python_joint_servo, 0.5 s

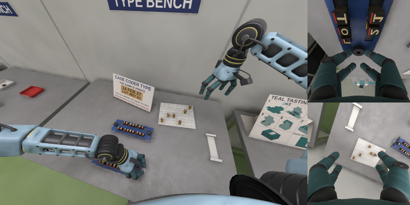R joints 105 73 -85 109 -79 107 122, 422 -337 315, 0 0 -100, -10 100 0, 87, tips 19 -52 131, 19 51 131, -19 52 131, -19 -52 131. L joints 87 41 -124 133 -106 41 66, 238 33 52, -19 -41 -89, 91 -42 0, 24, tips 18 19 131, 19 -21 131, -19 -14 129, -19 11 129. Torso joints 782. Base. Camera 131 -14 621, 66 -11 -74, -17 -99 0
right.servo_j([1.839, 1.276, -1.481, 1.900, -1.382, 1.868, 2.129])
right.gripper.move(0.087)
right.move_thumb(0.019, -0.052, 0.131)
right.move_index(0.019, 0.051, 0.131)
right.move_middle(-0.019, 0.052, 0.131)
right.move_ring(-0.019, -0.052, 0.131)
left.servo_j([1.526, 0.719, -2.163, 2.314, -1.844, 0.709, 1.145])
left.gripper.move(0.024)
left.move_thumb(0.018, 0.019, 0.131)
left.move_index(0.019, -0.021, 0.131)
left.move_middle(-0.019, -0.014, 0.129)
left.move_ring(-0.019, 0.011, 0.129)
torso.move(0.782)
base.move(0.000, 0.000, 0.000)

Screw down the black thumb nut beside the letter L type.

right.move_index(0.019, 0.052, 0.131)
left.servo_j([1.524, 0.717, -2.163, 2.313, -1.845, 0.708, 1.146])
left.gripper.move(0.031)
left.move_thumb(0.018, 0.024, 0.131)
left.move_index(0.019, -0.024, 0.131)
left.move_middle(-0.019, -0.022, 0.131)
left.move_ring(-0.019, 0.022, 0.131)
